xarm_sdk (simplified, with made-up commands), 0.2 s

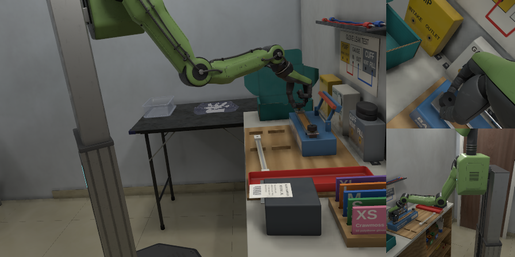R 617 -229 963, 0 0 -100, 98 -20 0, 13, tips 15 27 124, 15 66 125, 6 44 74, -10 41 65. Base. Camera -188 -1217 1317, 34 89 -31, 91 -39 -12
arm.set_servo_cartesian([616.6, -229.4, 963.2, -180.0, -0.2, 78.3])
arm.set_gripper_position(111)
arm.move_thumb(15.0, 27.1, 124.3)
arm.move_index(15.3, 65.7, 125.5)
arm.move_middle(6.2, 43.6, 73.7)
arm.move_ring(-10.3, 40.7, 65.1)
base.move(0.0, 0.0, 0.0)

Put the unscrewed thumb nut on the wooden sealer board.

arm.set_servo_cartesian([616.6, -229.5, 964.0, -179.9, -0.3, 78.3])
arm.set_gripper_position(0)
arm.move_thumb(16.1, 42.8, 120.4)
arm.move_index(17.2, 49.2, 120.5)
arm.move_middle(6.2, 43.6, 70.7)
arm.move_ring(-10.3, 40.7, 62.6)
base.move(-0.1, 0.0, 0.0)
